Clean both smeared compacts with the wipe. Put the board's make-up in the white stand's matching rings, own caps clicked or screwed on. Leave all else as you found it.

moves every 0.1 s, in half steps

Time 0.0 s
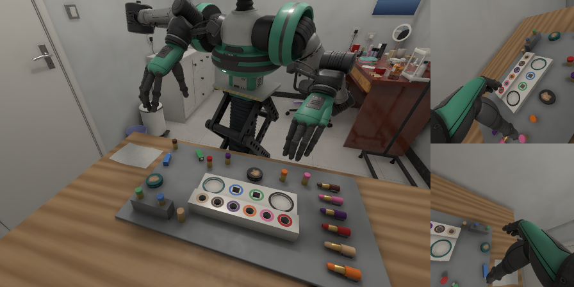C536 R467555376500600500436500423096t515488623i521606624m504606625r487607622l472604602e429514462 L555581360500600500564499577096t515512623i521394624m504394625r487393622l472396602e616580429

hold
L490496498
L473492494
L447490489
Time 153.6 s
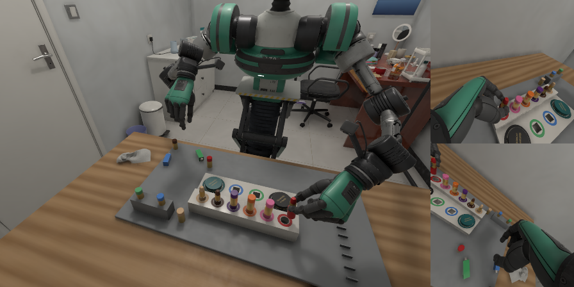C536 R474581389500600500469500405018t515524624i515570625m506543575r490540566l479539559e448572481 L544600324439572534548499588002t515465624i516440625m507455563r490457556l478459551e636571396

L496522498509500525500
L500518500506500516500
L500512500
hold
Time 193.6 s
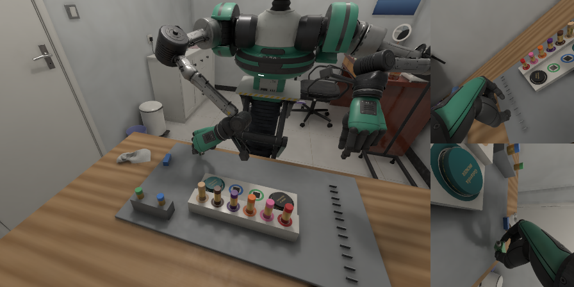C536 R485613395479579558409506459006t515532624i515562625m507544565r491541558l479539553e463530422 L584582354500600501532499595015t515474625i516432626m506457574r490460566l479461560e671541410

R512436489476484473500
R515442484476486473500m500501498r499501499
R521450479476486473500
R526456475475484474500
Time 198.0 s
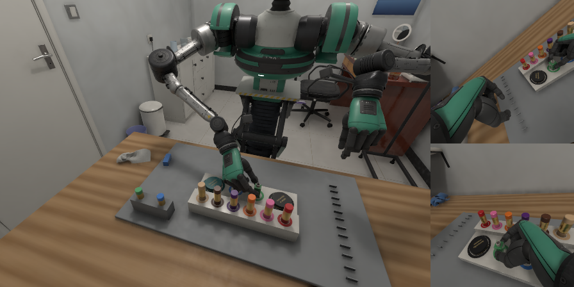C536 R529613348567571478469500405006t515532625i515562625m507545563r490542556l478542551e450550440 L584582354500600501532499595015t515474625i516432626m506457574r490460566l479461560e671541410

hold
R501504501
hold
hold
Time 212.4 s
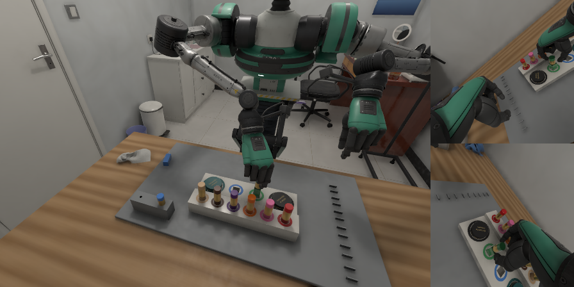C536 R530604348500600499526499403015t515526624i515569625m507543574r490541565l478540558e464523422 L584581354500600501532499595015t515474625i516432626m506457574r490460566l479461560e671541410

R499498499499428499500l501500501
R500500500501434499500
R497498497500436500500l500499501
R500496497500436500500e488554505
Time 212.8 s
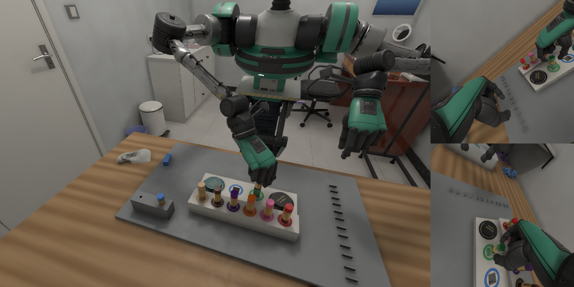C536 R530603348500600499566499425016t515525625i515569625m507543574r490541566l479539559e462521423 L584582354500600501532499595015t515474625i516432626m506457574r490460566l479461560e671540410

R500500500499436499500e487582509
R501500501500430500500e501598507
R500496500499418501500e527598497
R500500500500404500500
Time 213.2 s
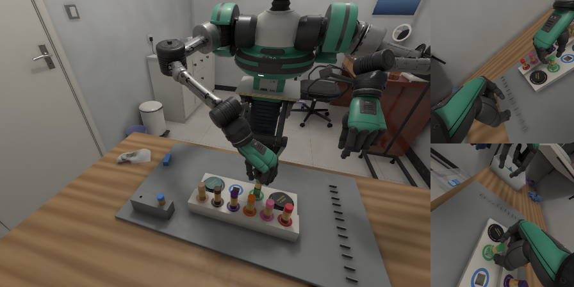C536 R530603348500600499594500466016t515525625i515569625m507543574r490541566l478539559e462539424 L584581354500600501532499595015t515474625i516432626m506457574r490460566l479461560e671541410

R500502500500394500500
R501498499499390499500t500504500i500497500
R503498500499404501500t500507500i500495500
R503496500499424501500i500495500
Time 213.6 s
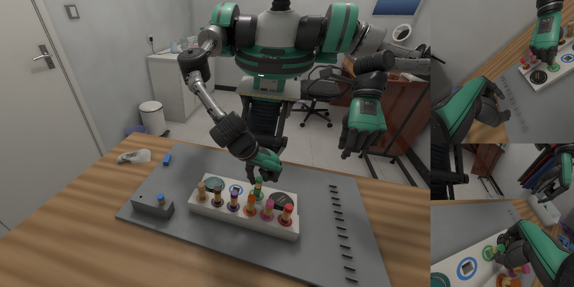C536 R530603348501600499594499533010t515529625i515565626m507543574r490541566l478539559e481544416 L584582354500600501532499595015t515474625i516432626m506457574r490460566l479461560e671541410

R500496500499456501500t500506500i501495500
Rt500506500i501495500
Rt500502499i500498499
R497500500500500503500t500506498i500494498m500500499r500500499
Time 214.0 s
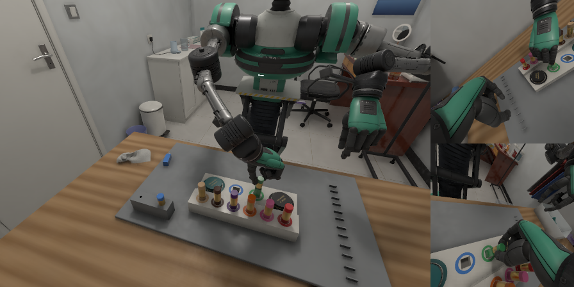C536 R530603348501600499589499545006t515532625i515563626m507543574r490541566l478539559e490542413 L584582354500600501532499595015t515474625i516432626m506457574r490460566l479461560e671541410

Rt501511496i502489496m500500497r500500497l501501498
Rt501514495i502487496
R500498500m500500497r500500497l501501497
Rm500500497r500500497
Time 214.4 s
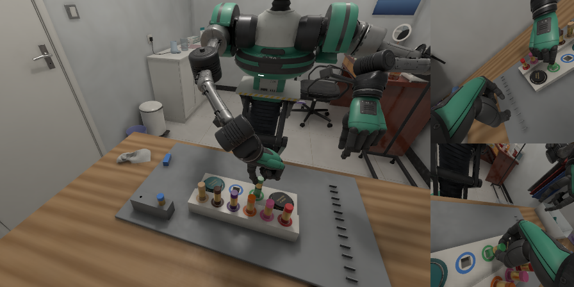C536 R530603348501600499589500545004t515534624i515562625m507543571r490541563l479540557e491542413 L584582354500600501532499595015t515474625i516432626m506457574r490460566l479461560e671541410

Rt501512496m500500497l500500498
Rm500500497r500500497l500500498
R500498500500504500500
R500500500500524500500m500500497r500500497l500501498
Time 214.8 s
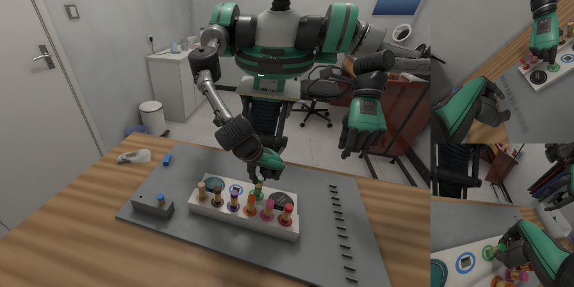C536 R530603348500600499590500543004t515533624i515562625m507543568r490541560l479540554e490542413 L584582354500600501532499595015t515474625i516432626m506457574r490460566l479461560e671541410

R500500500500550500500e418508525
R499502501500580500500m500500497r500501497l500501498
R499500501500602500500
R499500501499608499500m500501498l500501498e395492554
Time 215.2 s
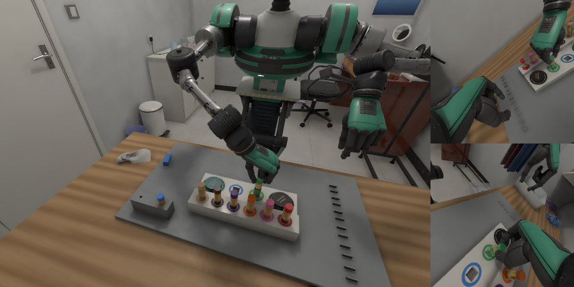C536 R530603348499600500599501488004t515533624i515562625m507544565r490541557l478541552e472544420 L584582354500600501532499595015t515474625i516432626m506457574r490460566l479461560e671541410

R500500503499602499500
R501500501499594499500m500501498r499501499
R501500501500588497500
R500500500500582497500
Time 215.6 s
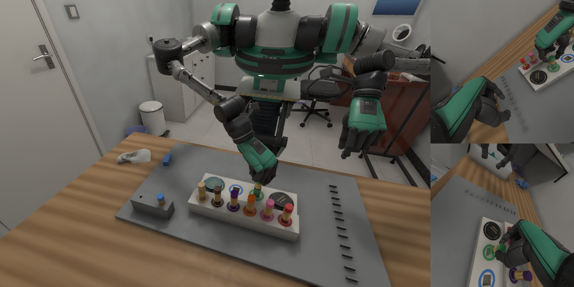C536 R530603348500600499573499432005t515533624i515562625m507545563r490542556l478542551e459539427 L584582354500600501532499595015t515474625i516432626m506457574r490460566l479461560e671541410

R499502501500582500500
R501502501500584500500
R500500500500588500500
R500500500500598500500
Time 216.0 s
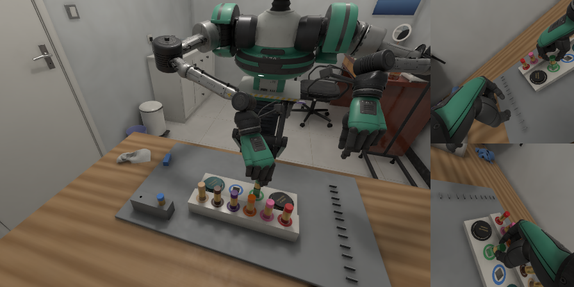C536 R530604348501600499524499403005t515533624i515562625m507545562r490542556l478542551e459536426 L584582354500600501532499595015t515474625i516432626m506457574r490460566l479461560e671541410

R499500499500610500500
R501500499500616500500
R501500499500618500500e585524457
R500500500501618501500
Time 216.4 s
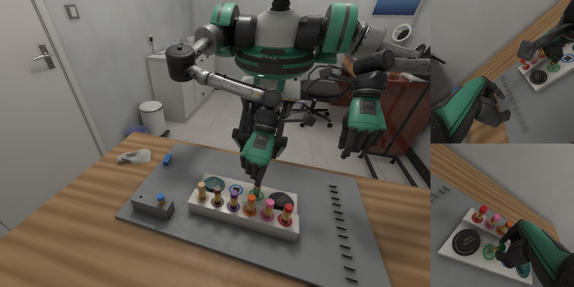C536 R530604348502600498448499415005t515533624i515562625m507545562r490542556l478542551e470542420 L584582354500600501532499595015t515474625i516432626m506457574r490460566l479461560e671541410

R500500500501614501500t502509497i502491497r500501500
R501502501503598500500t501503499i501497499e591518473
R503500503503574500500t500499500i500501500r500499500
R500500503503542500500t500499500i499502500r500499500
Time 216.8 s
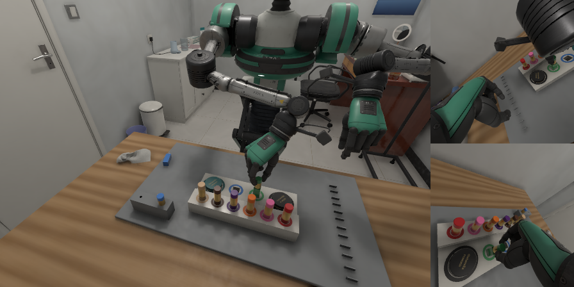C536 R530604348501600498409500460007t515532624i516563625m507545562r490542556l478542551e487545414 L584582354500600501532499595015t515474625i516432626m506457574r490460566l479461560e671541410

R500500503500518500500t500499500i499502500
R499500501500504500500t500498500i500502500
R501500501500496500500t500496500i500504500
R500500500501474501500t500496500m500500501
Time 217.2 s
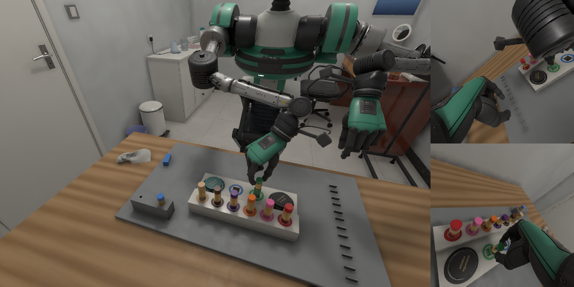C536 R530604348501600498408500461012t515529624i515566625m507545562r490542556l478542551e489546414 L584582354500600501532499595015t515474625i516432626m506457574r490460566l479461560e671541410

R500500500500450500500t501496500i500502500m500499505r500498503l500499501
R497500500500420500500m500499506r500499506l501498505e425482518
R499500501500398500500t500498500m499500506r500499505l500498504
R499498501500386500500m499500506r500500503l501498504
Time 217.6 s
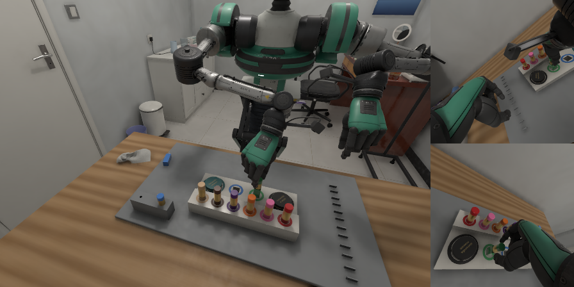C536 R530604348501600499444500417015t515526624i515568625m506544569r490540561l478540555e477543417 L584582354500600501532499595015t515474625i516432626m506457574r490460566l479461560e671541410

R500498503500384500500m499500505r500500502l501498503e410476540
R499498501500384500500m500499504r500500502l501499503
R500500500500386500500m500500502r500500502e437474538
R500500500499396499500i499500500m500500502r500500502e457470527
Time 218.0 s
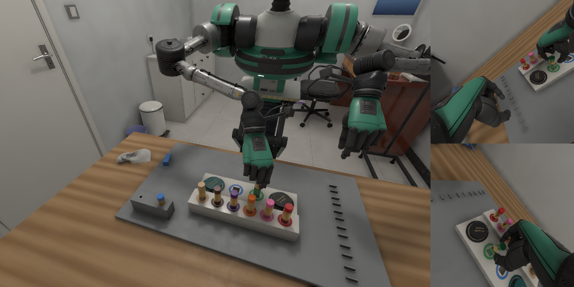C536 R530604348500600500519500402015t515525624i515568625m506543573r490540564l479538558e461539425 L584582354500600501532499595015t515474625i516432626m506457574r490460566l479461560e671541410

R500498500500408497500r500500502l500500501
R500498500500416497500r500500502
R497498497499420499500l500501501
R499498496499422499500
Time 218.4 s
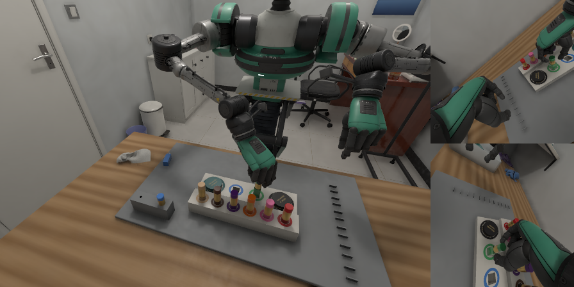C536 R530604348500600499569500428015t515525624i515568625m506543574r490540566l479539559e458535427 L584582354500600501532499595015t515474625i516432626m506457574r490460566l479461560e671541410

R500498497500420500500
R501496499500414500500
R501498501499406499500
R501498501499396499500
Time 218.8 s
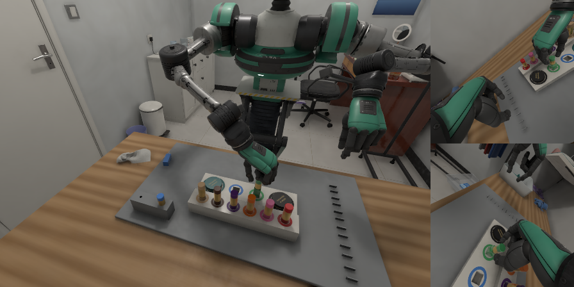C536 R530604348500600499598499480015t515525624i515568625m506543574r490540566l479539559e465542423 L584582354500600501532499595015t515474625i516432626m506457574r490460566l479461560e671541410

R500498500500390500500t500501500i500499500
R501498499500400500500t500504500i500496500
R501498499499420501500
R500498500499452501500t500504500i500496500
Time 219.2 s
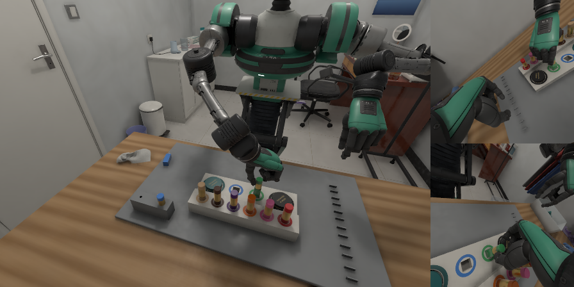C536 R530604348502600499591499541010t515529624i515565625m506543574r490540566l479539559e486543414 L584582354500600501532499595015t515474625i516432626m506457574r490460566l479461560e671541410

Rt500504500i500496500
R497500500500496503500i500496500
R497500500t500504500i501495500
Rt500501500i500498500
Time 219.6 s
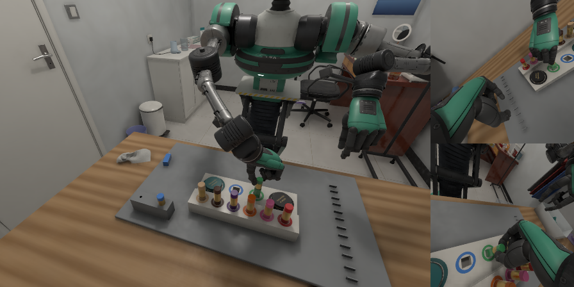C536 R530603348501600499589500545007t515531625i515562626m506543574r490540566l479539559e491542413 L584582354500600501532499595015t515474625i516432626m506457574r490460566l479461560e671541410

Rt501506498i501495498m500500498r500500499l500500499
Rt501510497i501491497m500500497r500500497l501500497
Rt501511496i502490496m500500497
Rt501511497i502489497m500500497r500500497
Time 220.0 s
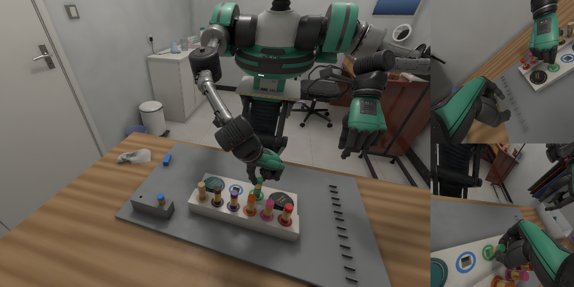C536 R530604348500600499589500545005t515532624i516561625m506543572r490540563l479539557e491542413 L584582354500600501532499595015t515474625i516432626m506457574r490460566l479461560e671541410

Rt501511497m500500497r500500497l501500498
R500498500500504500500m500500497l500500498
R500500500500526500500t501512497m500500497r500500497l500500498
R500500500500554500500i501489496m500500497r500500497l500500498e412508525
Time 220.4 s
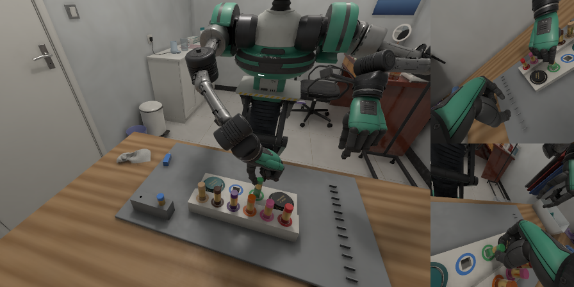C536 R530604348500600499594500535005t515532624i516561625m506544568r490540560l479539554e488543414 L584582354500600501532499595015t515474625i516432626m506457574r490460566l479461560e671541410

R499502501500584500500m500500497l500501498
R497502503501602499500m500500497r500501497l500501498
R500502503500606497500e398488554
R501502501499602499500m500501497l500501498
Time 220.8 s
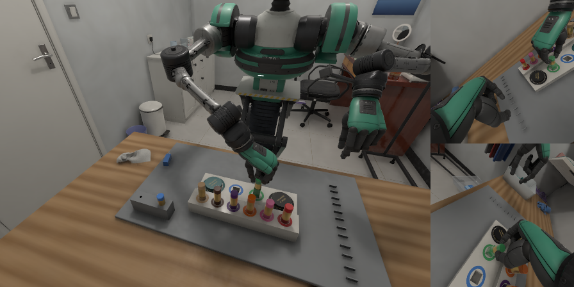C536 R530604348500600500595500469005t515532624i516561625m506544565r490541557l479540552e466543423 L584581354500600501532499595015t515474625i516432626m506457574r490460566l479461560e671541410

R500502500499594499500
R500502500499584499500t502512496r500501499l500501499
R499502501500578497500
R500502503501578499500e493484504
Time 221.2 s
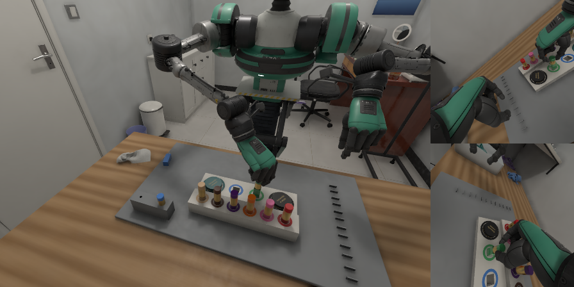C536 R530604348501600499563499423005t515533624i515561625m506545563r490541556l478541551e459536427 L584582354500600501532499595015t515474625i516432626m506457574r490460566l479461560e671541410

R499502501501582499500r499502499
R500502500500586500500
R501502499500596500500
R501502499500608500500e547520469
